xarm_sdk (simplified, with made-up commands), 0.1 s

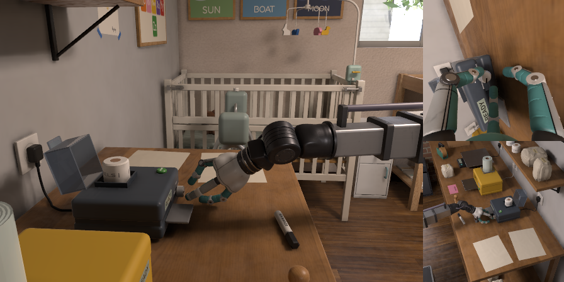R 826 55 43, 78 -22 -59, -31 68 -66, 40, tips 0 -28 147, 24 14 146, -24 14 146. Camera 722 811 408, 8 -95 -30, -100 -8 -1
arm.set_servo_cartesian([826.3, 54.7, 43.1, -131.8, 27.4, -128.0])
arm.set_gripper_position(236)
arm.move_thumb(0.0, -28.0, 147.0)
arm.move_index(23.9, 13.9, 146.3)
arm.move_middle(-23.9, 14.0, 146.3)

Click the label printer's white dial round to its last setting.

arm.set_servo_cartesian([837.9, 54.3, 42.4, -129.8, 22.1, -128.0])
arm.set_gripper_position(231)
arm.move_thumb(0.0, -27.8, 146.4)
arm.move_index(24.1, 13.8, 146.1)
arm.move_middle(-22.9, 14.0, 146.3)
